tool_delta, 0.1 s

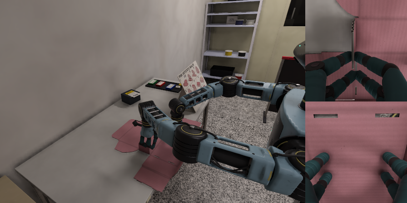R 103 665 755, 0 100 0, 86 0 -51, 82, tips 19 -50 131, 19 49 131, -19 50 131, -19 -50 131. L -45 615 661, 0 100 1, 51 -1 86, 0, tips 19 2 128, 19 -11 129, -19 -5 130, -19 4 131. Base. Camera 1501, -2 48 88, 100 5 0

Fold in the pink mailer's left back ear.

R502500511500500500498t500501500i500499501m500502500r500500500 L484504499501507500500t500485491i500525485m500530480r500470479 B500500500
